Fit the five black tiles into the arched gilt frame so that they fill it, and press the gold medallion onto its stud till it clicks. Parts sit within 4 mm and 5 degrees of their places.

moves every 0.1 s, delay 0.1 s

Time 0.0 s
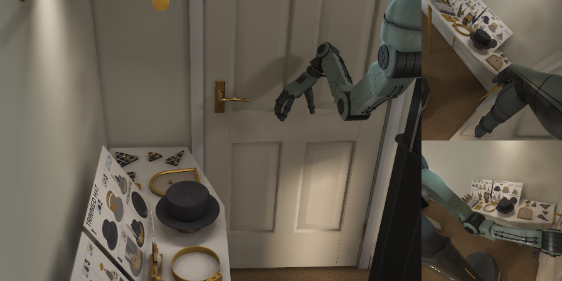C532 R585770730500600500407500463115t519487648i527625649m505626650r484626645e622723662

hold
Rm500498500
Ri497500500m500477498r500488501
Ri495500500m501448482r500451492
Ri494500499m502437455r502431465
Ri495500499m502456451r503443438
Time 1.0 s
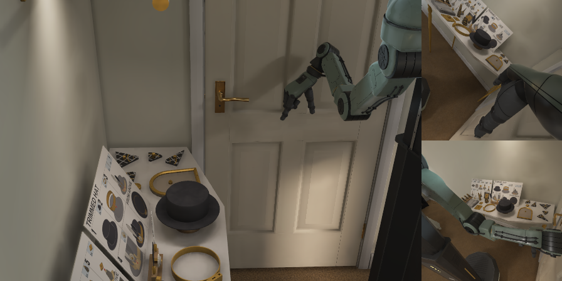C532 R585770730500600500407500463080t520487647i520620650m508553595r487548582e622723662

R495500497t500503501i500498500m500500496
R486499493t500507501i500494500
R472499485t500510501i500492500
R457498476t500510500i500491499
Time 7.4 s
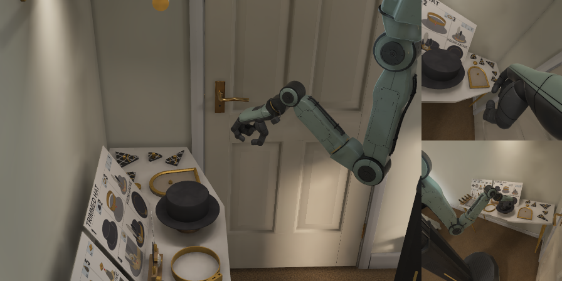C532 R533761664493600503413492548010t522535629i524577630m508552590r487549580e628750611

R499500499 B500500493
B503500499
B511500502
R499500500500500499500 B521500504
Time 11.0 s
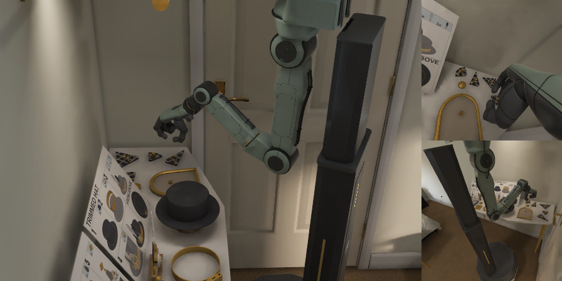C532 R462779691494600503410493542010t522535629i524577630m508552590r487549580e560766644

R500515500e497521502
R500508500e497514502
hold
hold
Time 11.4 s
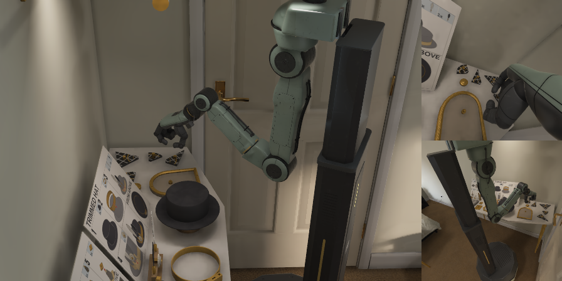C532 R462783691494600503410493542010t522535629i524577630m508552590r487549580e559772645

hold
hold
R500500508501499500500
R500503517501498499500
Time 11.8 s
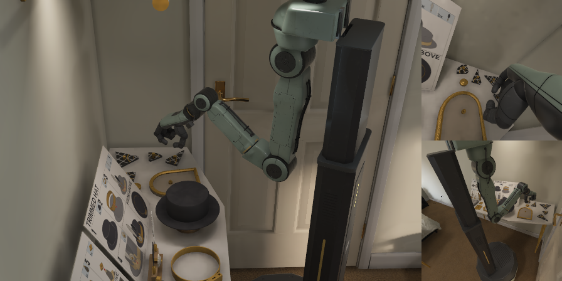C532 R462783691494600503409493542010t522535629i524577630m508552590r487549580e559772645

R500515526502498499500
R501529533503497499500
R501538537503496499500
R501542538503496499500
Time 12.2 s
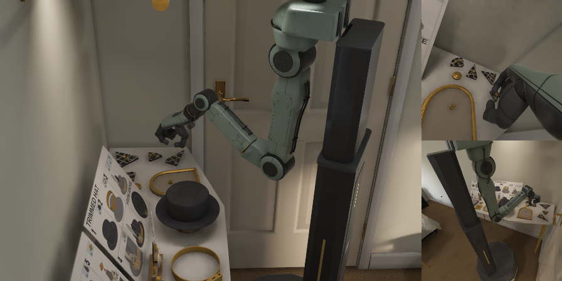C532 R462791704496600506408494538010t522535629i524577630m508552590r487549580e558772647

R501542537503496499500
R501540536504496500500
R501532537504497500500
R502525536504497500500
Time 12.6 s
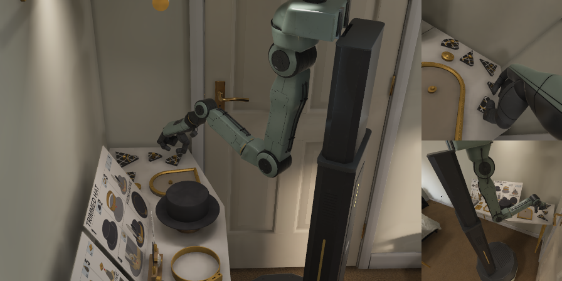C532 R462809720497599510405494531011t522535629i524577630m508552590r487549580e555771650

R501519527503497500500
R500515516502498500500
R500510508
R500506503501500500500
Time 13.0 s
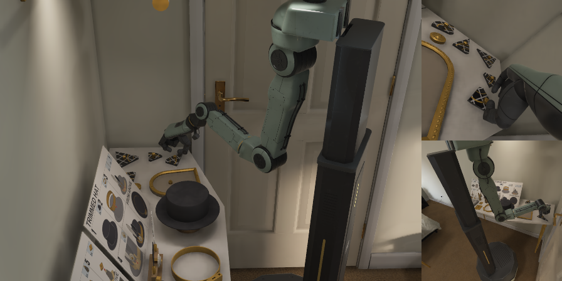C532 R463817731496599513404493527011t522535629i524577630m508552590r487549580e551770656

hold
R500501500
hold
hold
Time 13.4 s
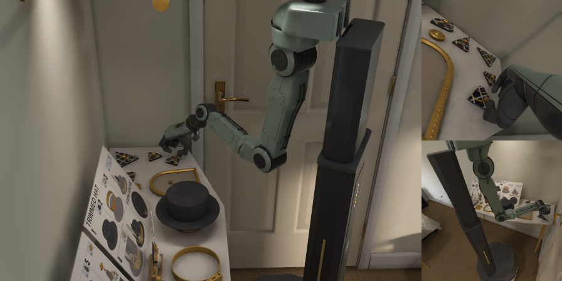C532 R463818731496599513404493528011t522535629i524577630m508552590r487549580e551770656

hold
R500505500
R501511500
R500513500501500500500
R500511500t500502499i500499500
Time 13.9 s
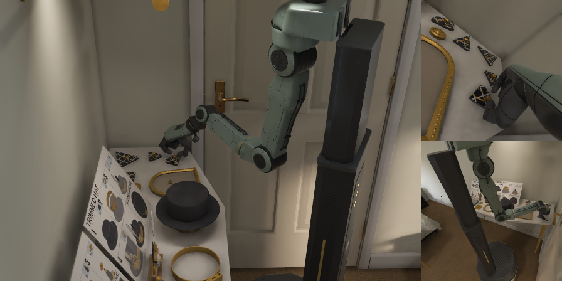C532 R463820731496599513404493527011t522535629i524577630m508552590r487549580e552770655

R500507500t500505500i500496501
R500504500t500505500
R500502500i500495500
Ri501494500
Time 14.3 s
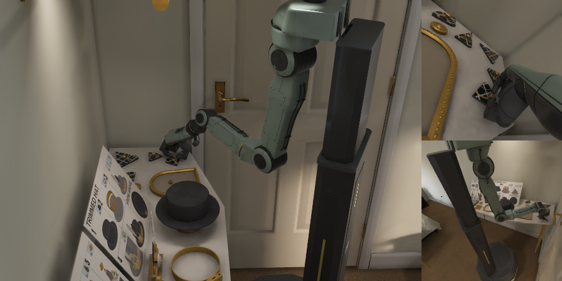C532 R463824731496599514404493527005t522539629i524574631m508552590r487549580e552770655

hold
Rt500497500i501495500
Ri500495500
Rt500502499i500498499m500500499r500500499
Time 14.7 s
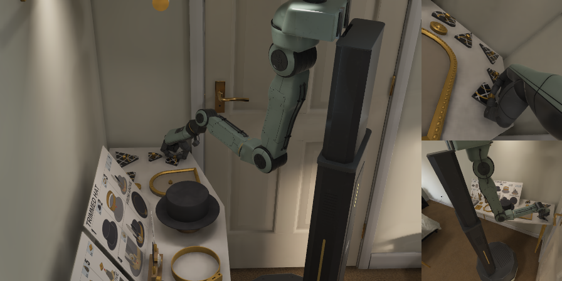C532 R462824731496599514404492527002t522539629i525568631m508552590r487549580e552770655

Rt501507497i501496497m500500496r500500496
Rt501510496i501494495
R500499499t501508497m500500496r500500496
R500491499t501508498i501492497m500500496r500500497
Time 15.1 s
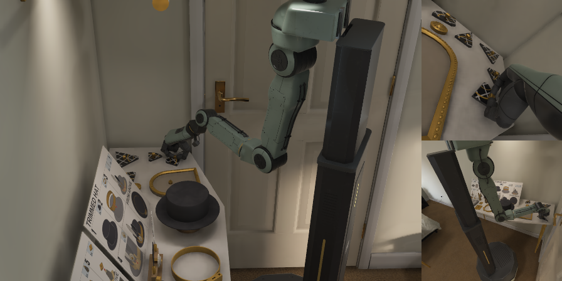C532 R463824731496599514404493527000t522541628i525567630m508552586r487549576e552770655

R500481497500502500500m500500496r500500497
R502479485500510500500t501508497m500500496r500500497
R504481472500517499500i502492495m500500496r500501497
R506484466500520499500m500500496r500501497
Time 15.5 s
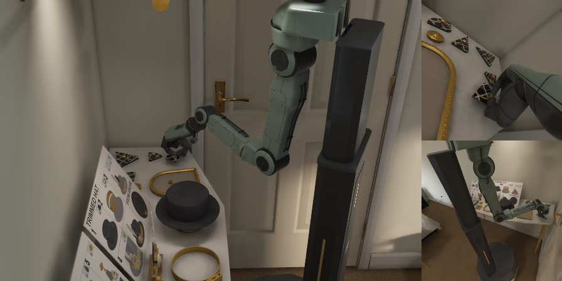C532 R464816725499599514409493541000t522541628i525567631m508553580r487549572e556771650

R505491465500521500500
R505498466500521500500m500501497r500501497
R505501467500520500500
R505500466500520500500
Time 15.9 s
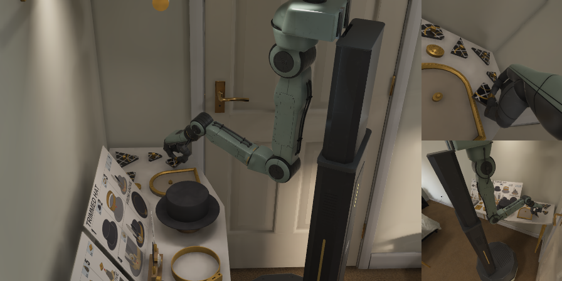C532 R467814710503599514426493567000t522541628i525567631m508554576r487551568e564772642

R505500465500521500500r499501499
R505500465499521500500
R505500464499522500500
R505501461499524499500
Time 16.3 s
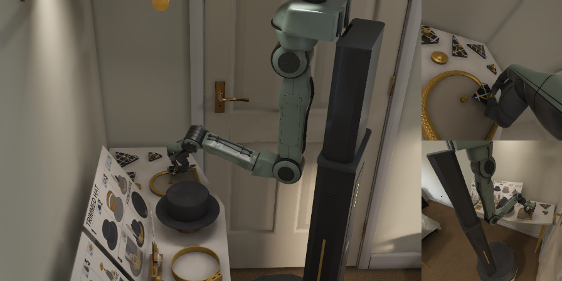C532 R469813696506599513448492585000t522541628i525567630m508554576r486552567e567772642

R505501459499525499500
R504501464499522499500
R504502471499517499500
R502502482499511499500
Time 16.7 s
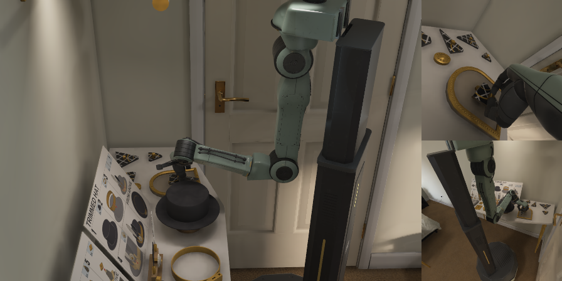C532 R472814679510599511483491598000t522541628i525567630m508554576r486552567e561772643

R501502491498506498500
R500502496
hold
R500500500
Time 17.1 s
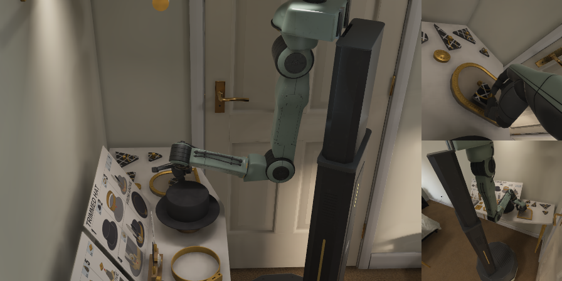C532 R472814676511599509488492599000t522541628i525567630m508554576r486552567e559772643

hold
hold
R500507500501501501500
R500513500
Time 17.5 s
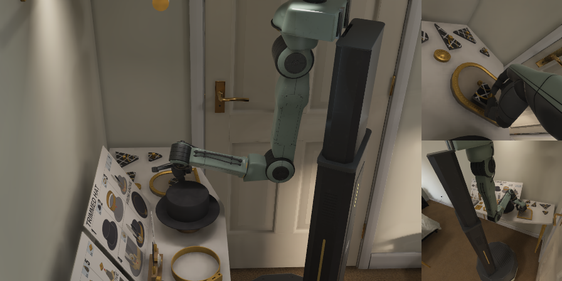C532 R472815676511599509488492599000t522541628i525567630m508554576r486552567e559772643

R500512500501500501500
R499507501
R499504501
R498503501
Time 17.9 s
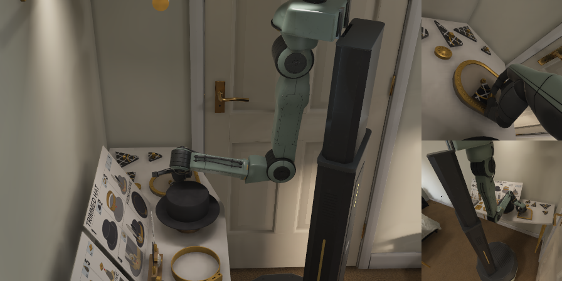C532 R472819676510599510488491599000t522541628i525567630m508554576r486552567e559772643

R499503501
R500504500
hold
hold
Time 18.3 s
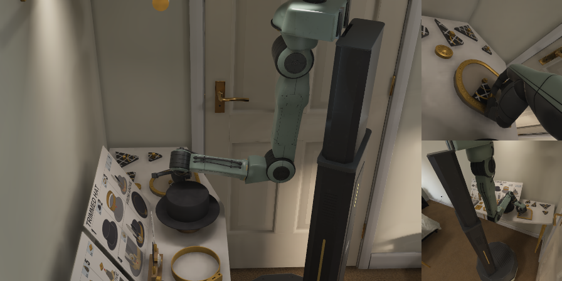C532 R471821677510599510489491599000t522541628i525567630m508554576r486552567e559772643

R500501500
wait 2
Rt501504498i500496498
R500500500t500499500i500499500
Ri500501500
hold
Rt500499500i500501500
R500498500i500501500
R500491501t500495500i500506500m500500501r500500501
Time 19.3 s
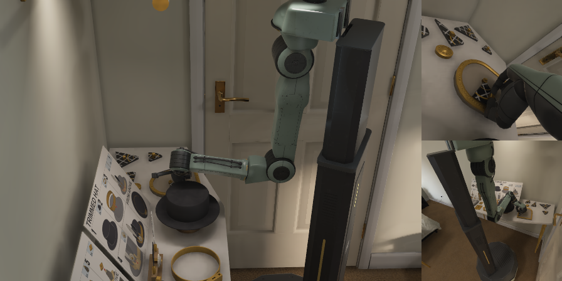C532 R471821677510599510489491599003t522539628i525569631m508554576r486552567e559772643

R498484504t500493500i499510499m500499506r500498506
R490484520500499498500t500496501i498507500m500500507r501497508
R480487538500497495500t500500501m500500507r501497508
R474493549501496494500t500502500m500500507r500499506
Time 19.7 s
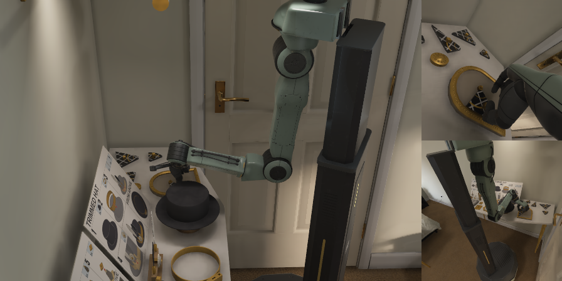C532 R469815683512599510487491599013t522534629i524577630m508553582r486549574e557772644

R472498553501495494500m500499506r500500504
R471499555501495494500
R471498555502495494500
R472499553502495495500
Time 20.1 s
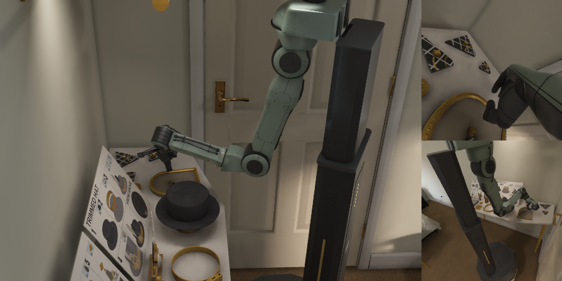C532 R457814706522597512479493598011t522535628i523578631m508552589r487548579e540769648

R474500550502495496500
R475501547502495496500
R477502544502495496500
R484506532502496497500
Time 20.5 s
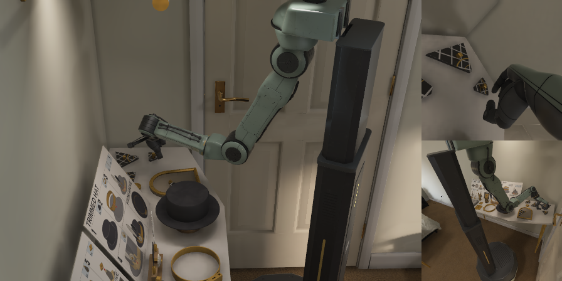C532 R445814727529595515472494596010t522535628i523578631m508552589r487548579e524763658

R490510519
R495509509501499500500
R498505504
hold
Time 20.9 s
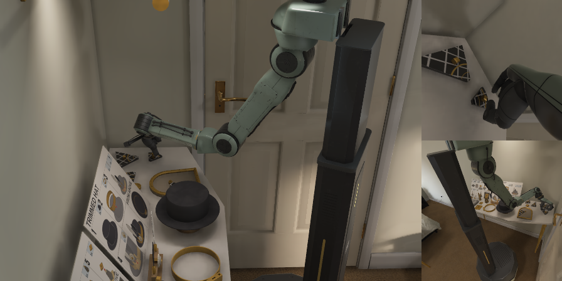C532 R442817735531594517469493595010t522535628i523578631m508552589r487548579e516758664

hold
hold
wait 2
R500506499
R500511499
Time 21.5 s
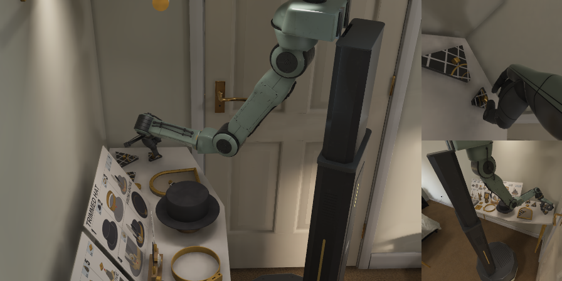C532 R441818736530594517469493595010t522535628i523578631m508552589r487548579e516759664

R500512499
R500510500t500501500i500498500
R500507500t500504500i500495500
R500504500
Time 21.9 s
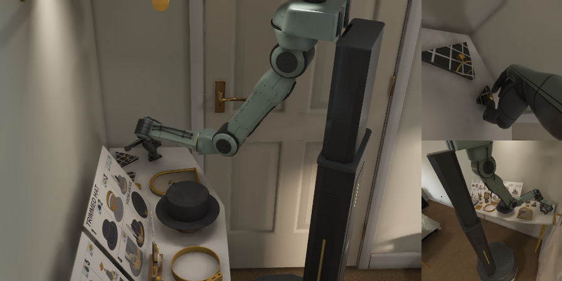C532 R442822735531594517469493595010t522535628i523577631m508552589r487548579e516758664

Rt500503500i500495500
Ri501495500
Rt500502500i500495500
Ri500495500
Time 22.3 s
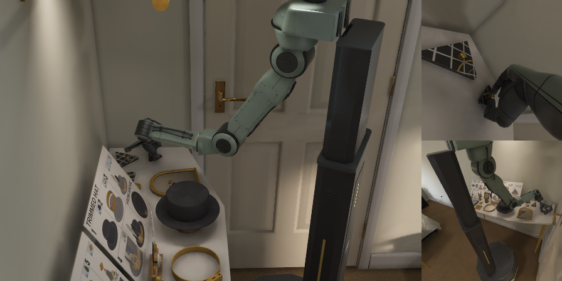C532 R441823735530594517469493595003t522539629i524571631m508552589r487548579e516758664

Rt500499500i500495500
Rt500501499i500499499
Rt501505498i501497498m500500498r500500498
Rt501509496i501494496m500500496r500500496
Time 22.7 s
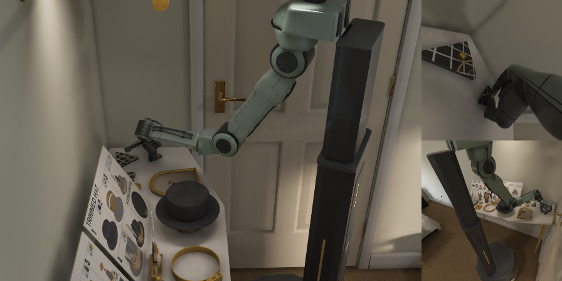C532 R441823735530594517469493595002t522539629i524567631m508552589r487548579e516758664

R500499500
R500490500t501508497i501492497m500500496r500500497
R500481499500498500500t501505498i501495498m500500496r500500497
R501479492500489500500t501503500i501497499m500500496r500500497
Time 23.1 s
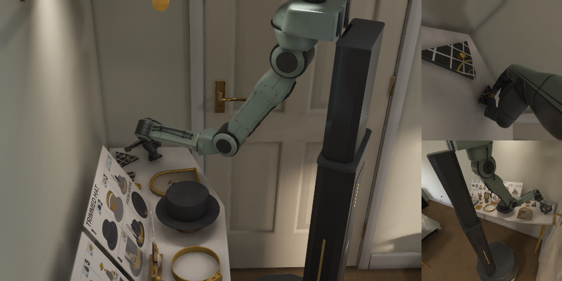C532 R442822735530594517469493595000t522541628i525568630m508552585r487548575e516759664

R504481485500479500500m500500496r500501497
R505485481500473500500t500504499i500496498m500500496r500501497
R505493478500468500500t500505498m500500497r500501497
R505499477500465500500t501506497i501494497m500501497r500501497
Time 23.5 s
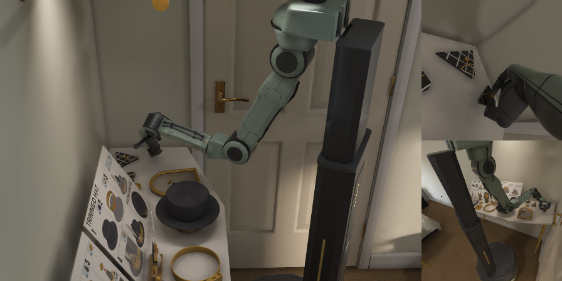C532 R442813730524594525444493583000t522541629i525568631m508552579r487549571e528764659

R505500478500467500500t501507496i501493496r500501498
R505500479500469501500t501508496m500501498r500502499
R505501479500470501500i502492496m500501499
R505501480500471500500r500501499
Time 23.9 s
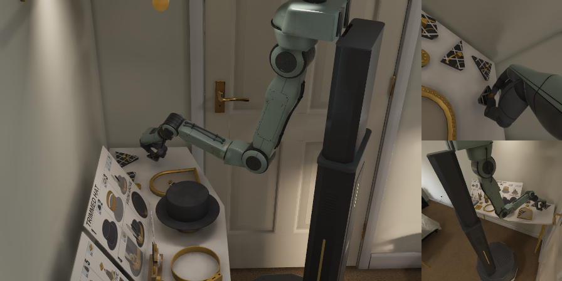C532 R444813720510594534411493545000t522541628i525567630m508553576r487551568e544770653

R504500481499471500500
R504500480499471500500
R504500480499472501500
R505501480499471500500
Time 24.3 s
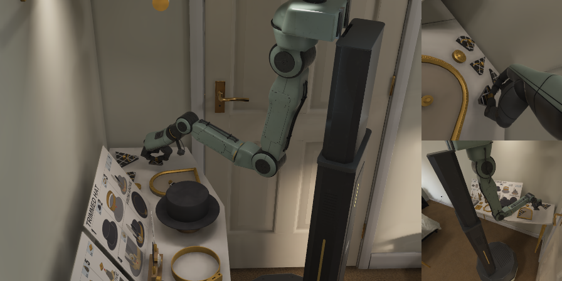C532 R445813710493593535400493498000t522542628i526567631m508554575r487552567e552771650

R505500479499469500500
R504500478499468500500
R505501476499465500500
R506501474499462500500
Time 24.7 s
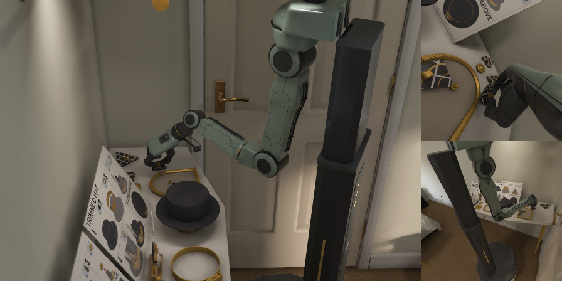C532 R447813702479593529409493458000t522542628i526567631m508554575r487552567e552771651

R506501473498461499500
R506500474498462499500
R506500474499463499500
R506500475499464499500
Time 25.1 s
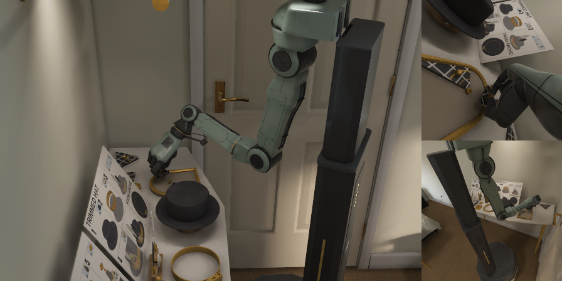C532 R449813689467593513447493416000t522542628i526567631m508554575r487552567e546770656

R505500476499466499500
R505500478499469499500
R504501483499475498500
R503502488499482498500
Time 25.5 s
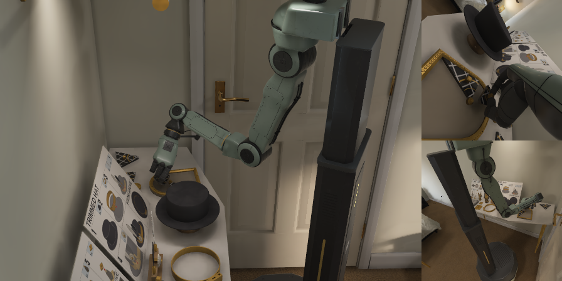C532 R451813678464593496495493400000t522542628i526567631m508554575r487552567e538767661

R502502493499490499500
R501501497499495499500
Rt501506497i500493496
Rt501504499i500496498
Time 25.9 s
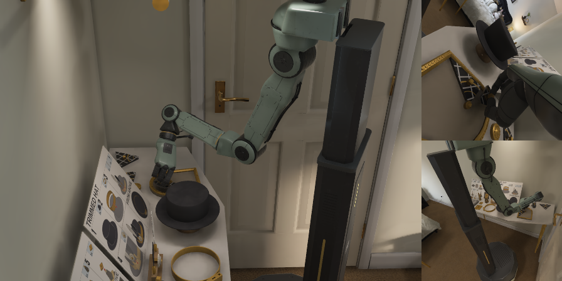C532 R452814674467594488513492401000t522542628i526567631m508554575r487552567e534766663

Rt501503499i500497498
Rm500500501r500500501
hold
hold
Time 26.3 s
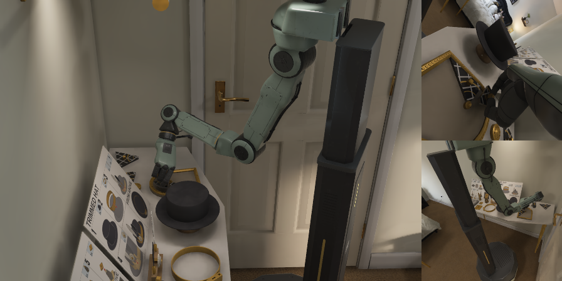C532 R452814674467594488513492401001t523541628i525568630m508554576r487552567e533766663

R500507500499500500500
R499513501498500501500
R499511502
R500506502t501504499i501496498
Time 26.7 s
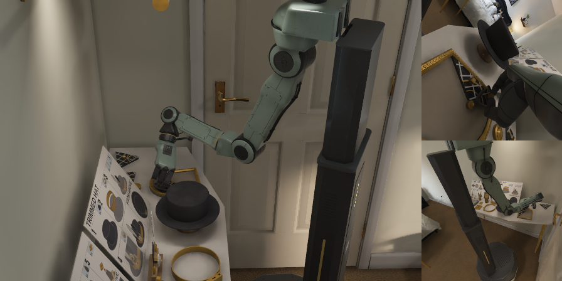C532 R452817674467593486514490401001t523541628i525568630m508554576r487552568e533765663

R501504501t501503499
R502503502
R501504501
R500505500
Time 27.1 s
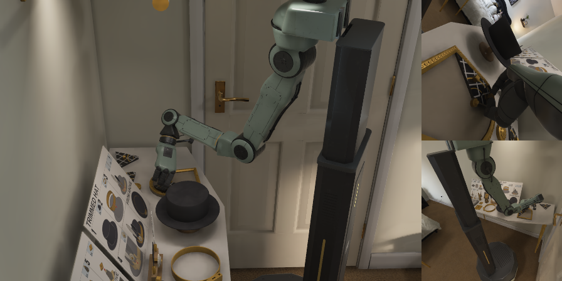C532 R453819675467593486514490401001t523541629i525568630m508554576r487552568e533765664

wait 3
Rt500502499i500498499
R500500500t500501500i500499500
Rt500499500i500501500
hold
Rt500499500i500501500
